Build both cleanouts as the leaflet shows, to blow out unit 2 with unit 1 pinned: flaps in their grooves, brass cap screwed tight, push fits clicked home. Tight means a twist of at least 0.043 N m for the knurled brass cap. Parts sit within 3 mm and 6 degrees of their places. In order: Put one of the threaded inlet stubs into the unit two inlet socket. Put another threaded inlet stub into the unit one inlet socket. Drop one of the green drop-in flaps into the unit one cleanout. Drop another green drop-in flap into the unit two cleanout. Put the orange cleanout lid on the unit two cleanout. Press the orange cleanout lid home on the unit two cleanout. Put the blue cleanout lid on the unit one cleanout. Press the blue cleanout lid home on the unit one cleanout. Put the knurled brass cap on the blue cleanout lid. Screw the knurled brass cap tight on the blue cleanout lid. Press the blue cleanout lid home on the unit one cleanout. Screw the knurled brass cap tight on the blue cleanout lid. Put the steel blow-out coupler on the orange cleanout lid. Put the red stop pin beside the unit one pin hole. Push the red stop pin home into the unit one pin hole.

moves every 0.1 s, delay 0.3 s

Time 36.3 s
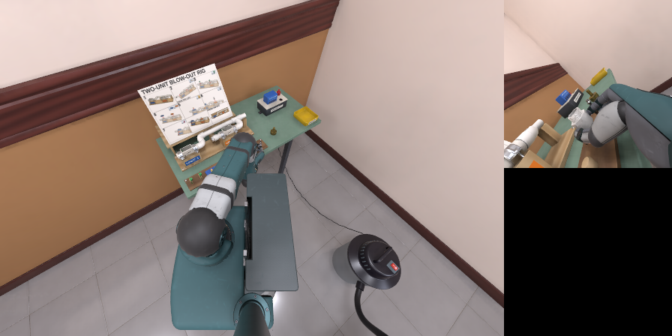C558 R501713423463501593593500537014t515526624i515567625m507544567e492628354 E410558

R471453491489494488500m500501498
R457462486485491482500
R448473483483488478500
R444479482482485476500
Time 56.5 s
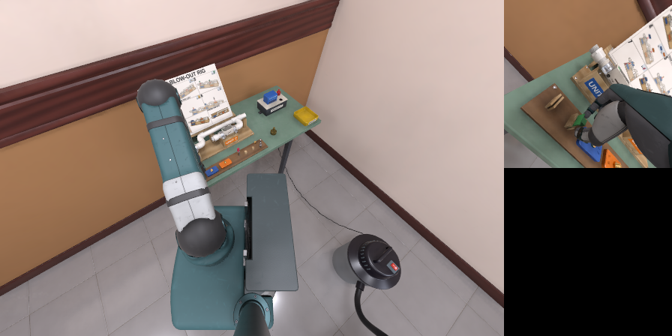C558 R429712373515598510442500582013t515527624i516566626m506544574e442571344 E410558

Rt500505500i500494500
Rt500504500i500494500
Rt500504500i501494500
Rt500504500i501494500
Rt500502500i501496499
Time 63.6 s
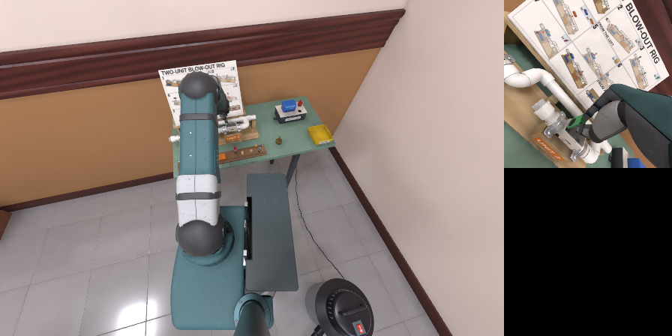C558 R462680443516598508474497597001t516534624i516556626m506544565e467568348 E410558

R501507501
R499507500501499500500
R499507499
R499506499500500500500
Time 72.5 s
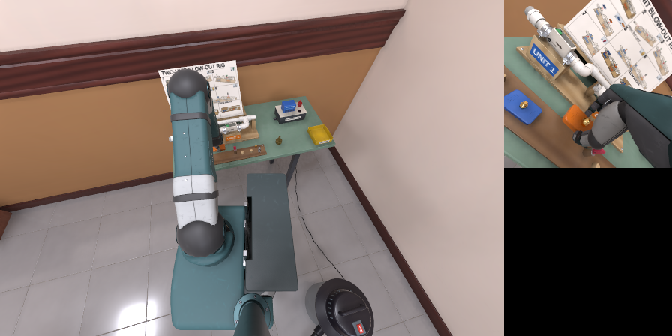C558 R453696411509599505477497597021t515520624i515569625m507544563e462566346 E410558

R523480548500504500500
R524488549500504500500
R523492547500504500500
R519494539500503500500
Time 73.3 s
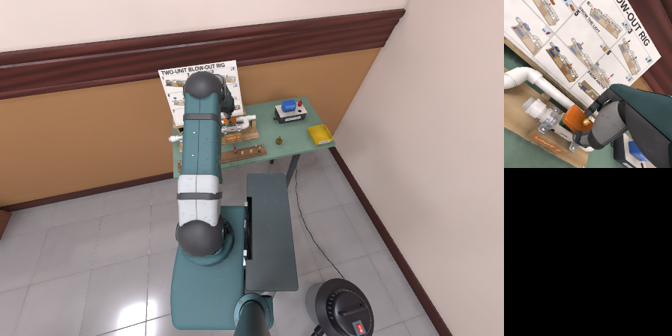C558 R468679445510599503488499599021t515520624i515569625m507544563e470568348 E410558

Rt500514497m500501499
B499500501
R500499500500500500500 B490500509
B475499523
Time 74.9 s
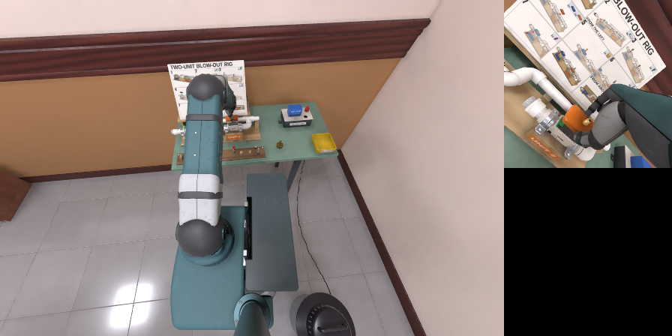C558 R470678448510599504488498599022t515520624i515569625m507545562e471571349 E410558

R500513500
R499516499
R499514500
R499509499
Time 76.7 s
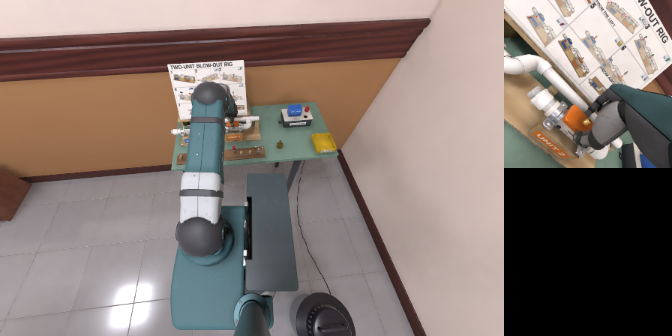C558 R471690448509599504490497599022t515520624i515569625m507545562e471578353 E410558

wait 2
Rt500507499i501493499
Rt500501500i501500500
Rt500498500i500502500
Rt500496500i500504500
Rt500494500i500508500m500499503
Rm500499506
Rt501499500i500504500
Rm500500506
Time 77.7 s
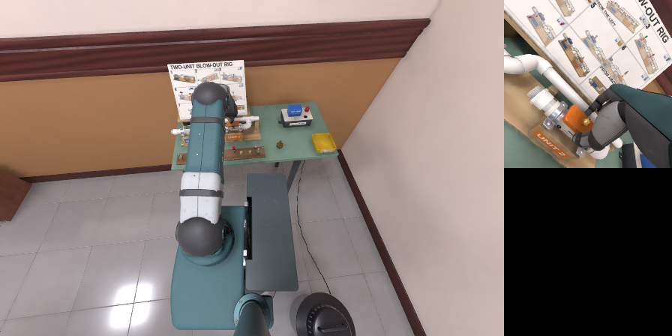C558 R471690448509599504490497599027t514517624i515572625m507545562e471578353 E410558

R500496500t501502500m500500506
R500490499499500500500m500499505
R499485499498500500500
R499482498497500500500
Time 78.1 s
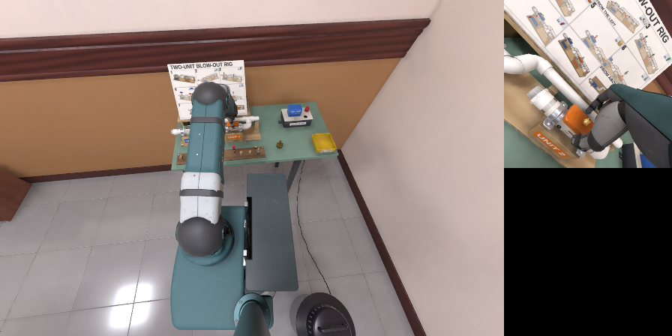C558 R471690448509599504490497599031t515515624i515578626m507544570e471578353 E410558

R499486498m500500501
hold
hold
hold
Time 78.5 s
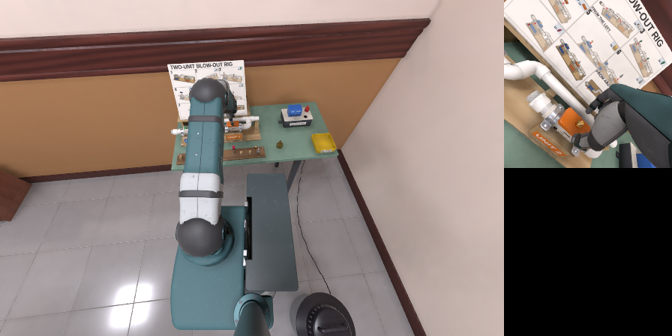C558 R470684447509600501489500599030t515516624i515578626m507543574e471575351 E410558

hold
Rt500505500i500494500
Rt500512500i500488500
Ri500487500
Rt500510500i500494500
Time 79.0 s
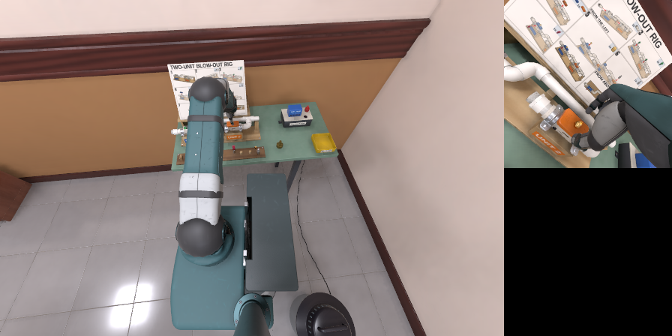C558 R470683447509600501489500599030t515516624i515578626m507543574e471573351 E410558

Rt500502500i500496500
Rt500502500
Ri501495499
Rt500506499i501491498m500500498
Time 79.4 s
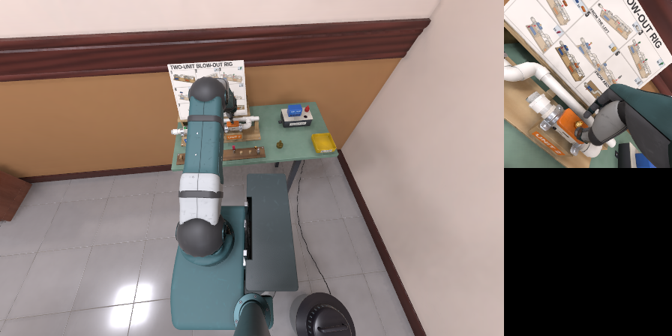C558 R470683447509600501489500599011t515528624i515566626m507543574e471573351 E410558

Rt500501500i500500499m499500500
Ri500503500
Ri499505501m500500501
hold
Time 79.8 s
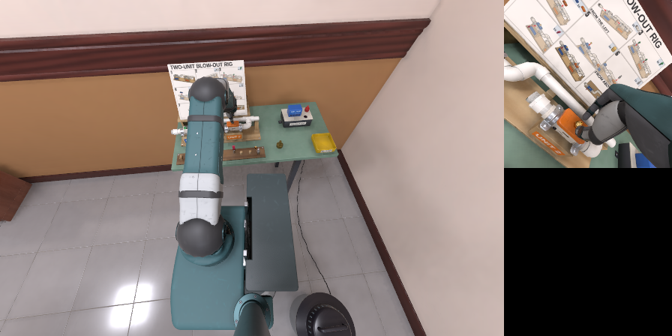C558 R470683447509600501489500599005t515531624i516559625m507543573e471573351 E410558

hold
R500503500
R500507500
R500511500500499499500
R500512500
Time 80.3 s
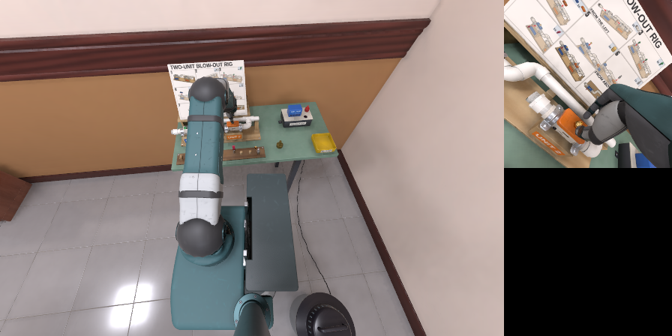C558 R470683447509600501489500599009t515530624i515564625m506543574e471573351 E410558

R499512500
R499511500
R500514499499500500500
R500516499t500501500
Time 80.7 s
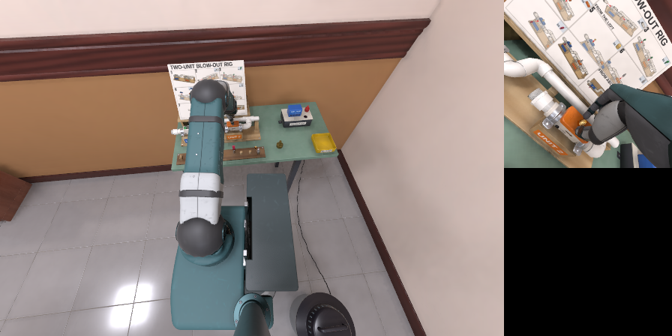C558 R470687447510600501488500599009t515530624i515564625m506543574e471576352 E410558

R500516499
Rt500504499
Rt500509498i500497500m500500499
Rt501515496i501492498m500500497
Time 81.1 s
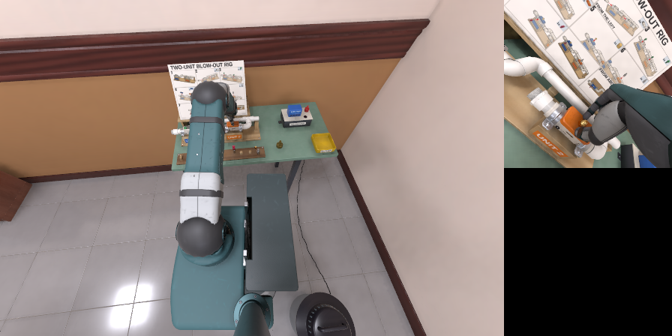C558 R470688449510599503488498599010t515527625i516561624m506543574e471578353 E410558

R499513497t501517495i501490497m500500498
R499503496t501510497i501497499
R496490494t500497499i499510501m500500501
R484479485499500502500t500486501i499519502m500500502
R472473472500501504500t500482502i499518502
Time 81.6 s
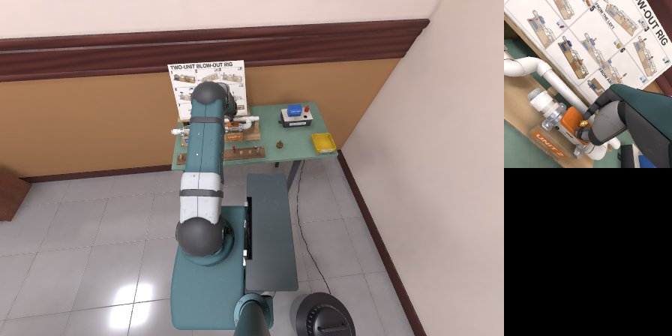C558 R470688449510599503489498599009t515528624i516559624m507544572e471577353 E410558

R462481463500502506500
R458493460500502507500t500495500i500504500
R455502458499501507500
R455505457499500507500
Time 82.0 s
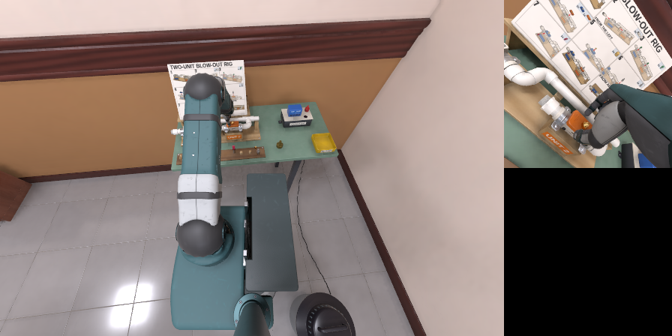C558 R466682443508600501489500599020t515523624i515572625m507544573e469568347 E410558

R457514459499500507500
R460526463499500506500
R466540470499500505500
R473547476500500504500
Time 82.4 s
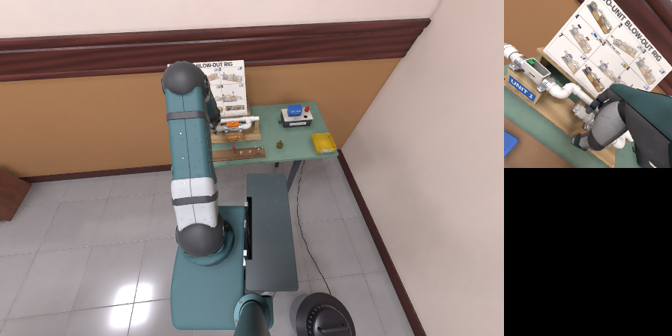C558 R447680424497600502491498600031t515515625i515579626m507544574e461559341 E410558

R480545482500500503500
R486538487500500502500
R491529491500500502500
R493520494
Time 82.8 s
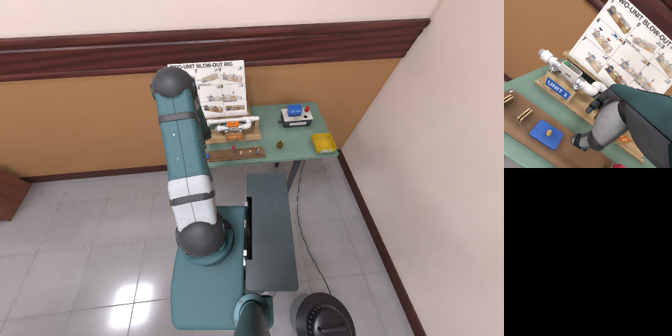C558 R433695411489599501491498600031t515515625i515579626m507544574e454564344 E410558

R496510497
hold
hold
hold
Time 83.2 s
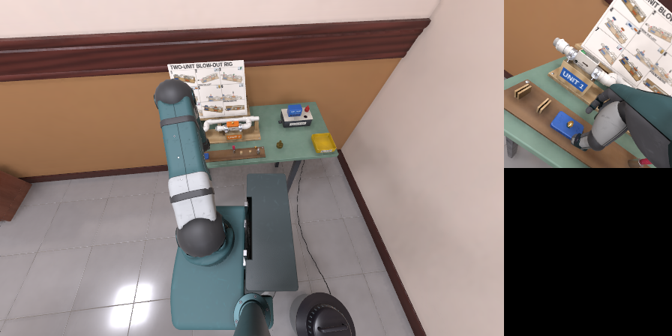C558 R428707407487599501490498600031t515515625i515579626m507544574e450574348 E410558

hold
R497505500500499499500
R494511501500498499500
R493517501500497499500
R493520501
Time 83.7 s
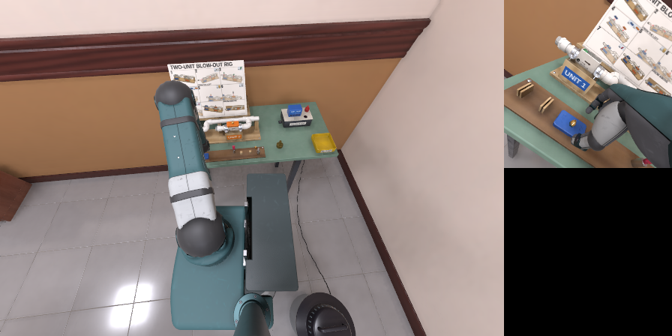C558 R428708407487599501490498600031t515515625i515579626m507544574e450575348 E410558

R495519501
R497514500501499500500
R499508500
hold
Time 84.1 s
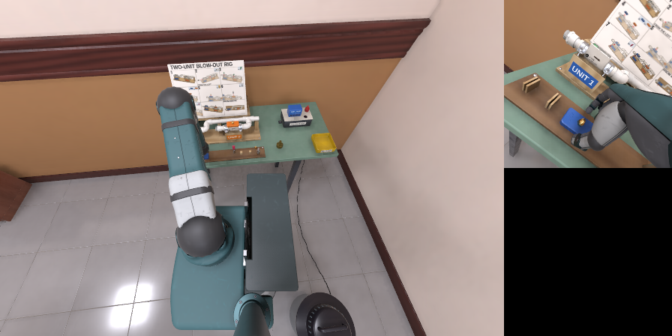C558 R425716407488599500487498599031t515515625i515579626m507544574e448580350 E410558

hold
Rt500506500i500495500
hold
Ri500495500
R500502500500500500500t500505500i500494500
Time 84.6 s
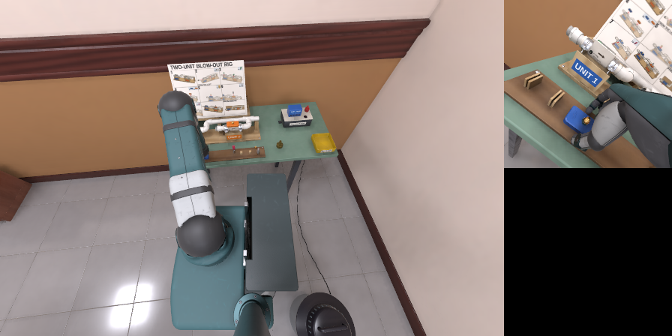C558 R425718407488599501486498599032t515515624i515579626m507544574e447584352 E410558

Rt500505500i500494500
Rt500505500i500494500
Rt500506500
Rt500505499i500496499
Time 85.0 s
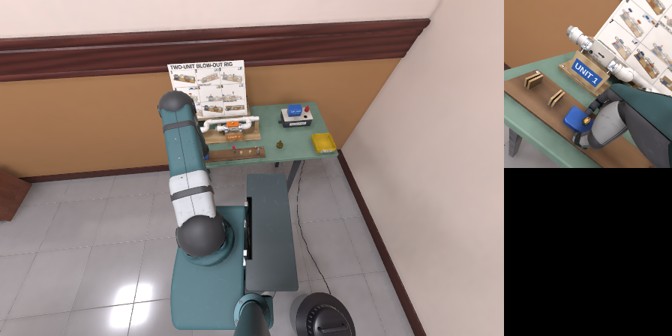C558 R425718407488599501486498599026t515518625i515574626m507544574e447584352 E410558

Rt500511498i501491498m500500498
Rt501516496i502486496m500500497
Rt501517496m500500497
Rt501517497i502485496m500500497
R500501500m500500497
Rm500500497
Rm500500497
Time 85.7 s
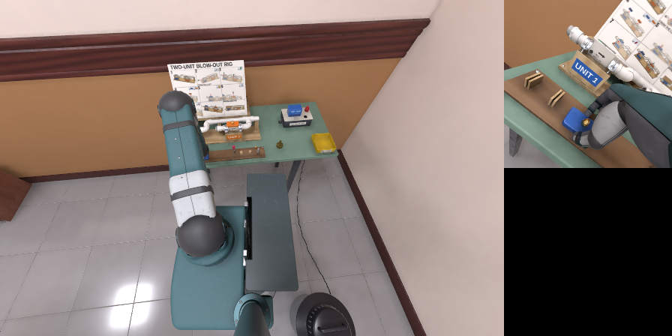C558 R425718407488599500486498599022t515519624i515568625m507544572e447584352 E410558

R500499500
R500489500m500500497
R499476501
R498461504m500500497
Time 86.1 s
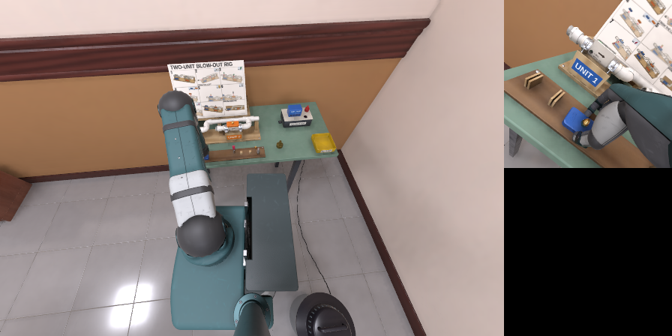C558 R425718407488599500486498599021t515519624i515568625m507544568e447584352 E410558

R495451508
R492446515500500501500
R489448520m500501499
R484453528500500501500
